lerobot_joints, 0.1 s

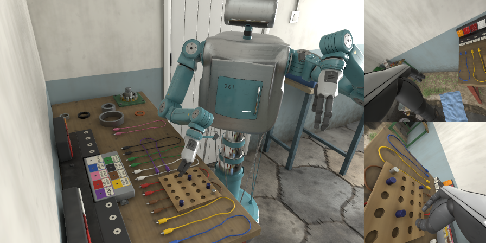R joints 34 15 -44 104 -7 -93 29, 511 -146 909, 8 -34 -94, 99 10 5, 12, tips 15 28 124, 16 66 125, 6 43 74. L joints 83 50 -42 113 65 -107 46, 489 265 1215, 0 0 -100, -100 0 0, 96, tips 15 12 123, 21 -106 124, 4 -106 125. Torso joints 355. Base. Camera 1286 83 1578, -84 -25 -49, -30 95 3
{"right_j1.pos": 34.0, "right_j2.pos": 15.3, "right_j3.pos": -43.8, "right_j4.pos": 104.5, "right_j5.pos": -7.1, "right_j6.pos": -92.7, "right_j7.pos": 28.9, "right_grip.pos": 12, "right_thumb_x.pos": 15.3, "right_thumb_y.pos": 27.6, "right_thumb_z.pos": 123.9, "right_index_x.pos": 15.7, "right_index_y.pos": 65.8, "right_index_z.pos": 125.0, "right_middle_x.pos": 5.9, "right_middle_y.pos": 43.0, "right_middle_z.pos": 73.6, "left_j1.pos": 83.1, "left_j2.pos": 49.5, "left_j3.pos": -41.6, "left_j4.pos": 112.9, "left_j5.pos": 64.6, "left_j6.pos": -106.9, "left_j7.pos": 46.4, "left_grip.pos": 100, "left_thumb_x.pos": 15.2, "left_thumb_y.pos": 12.0, "left_thumb_z.pos": 123.1, "left_index_x.pos": 21.2, "left_index_y.pos": -105.7, "left_index_z.pos": 124.2, "left_middle_x.pos": 4.1, "left_middle_y.pos": -106.2, "left_middle_z.pos": 125.3, "t1.pos": 355.2, "forward.pos": 0.0, "left.pos": 0.0, "turn_left.pos": 0.0}

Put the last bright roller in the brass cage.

{"right_j1.pos": 37.6, "right_j2.pos": 10.0, "right_j3.pos": -47.2, "right_j4.pos": 98.2, "right_j5.pos": -5.2, "right_j6.pos": -88.5, "right_j7.pos": 25.6, "right_grip.pos": 12, "right_thumb_x.pos": 15.7, "right_thumb_y.pos": 28.0, "right_thumb_z.pos": 123.9, "right_index_x.pos": 15.6, "right_index_y.pos": 65.0, "right_index_z.pos": 124.9, "right_middle_x.pos": 5.7, "right_middle_y.pos": 43.1, "right_middle_z.pos": 73.8, "left_j1.pos": 83.0, "left_j2.pos": 49.6, "left_j3.pos": -41.6, "left_j4.pos": 113.0, "left_j5.pos": 64.6, "left_j6.pos": -106.8, "left_j7.pos": 46.4, "left_grip.pos": 100, "left_thumb_x.pos": 15.2, "left_thumb_y.pos": 12.0, "left_thumb_z.pos": 123.1, "left_index_x.pos": 21.2, "left_index_y.pos": -105.7, "left_index_z.pos": 124.2, "left_middle_x.pos": 4.1, "left_middle_y.pos": -106.2, "left_middle_z.pos": 125.3, "t1.pos": 355.3, "forward.pos": 0.0, "left.pos": 0.0, "turn_left.pos": 0.0}
